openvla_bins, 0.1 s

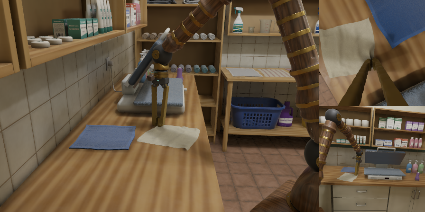R -5 77 1303, -5 97 22, -91 -14 39, 2. Camera 1415, 0 -95 -32

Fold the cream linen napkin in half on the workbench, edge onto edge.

128 128 128 128 128 128 0
